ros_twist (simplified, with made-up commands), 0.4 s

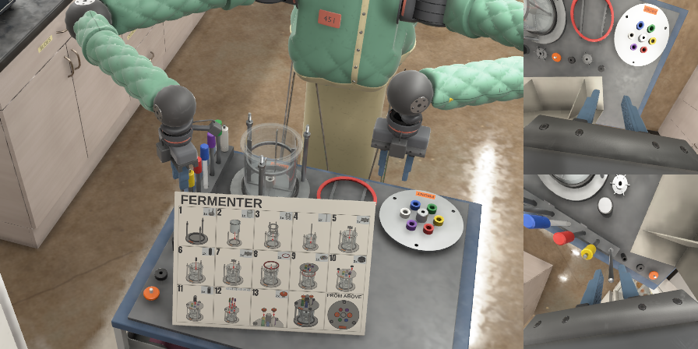R 813 -262 204, 0 0 -100, 74 68 0, 28. L 753 204 291, 0 0 -100, 3 100 0, 40. Base. Camera 1897 184 1304, -71 -17 -68, -25 97 2

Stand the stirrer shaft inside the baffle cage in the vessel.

right_twist: {linear: {x: 0.000, y: 0.001, z: 0.002}, angular: {x: 0.00, y: 0.00, z: 0.00}}
right_gripper: {position: 0.000}
left_twist: {linear: {x: 0.000, y: 0.000, z: 0.000}, angular: {x: 0.00, y: 0.00, z: 0.00}}
left_gripper: {position: 0.040}
cmd_vel: {linear: {x: 0.000, y: 0.000}, angular: {z: 0.000}}
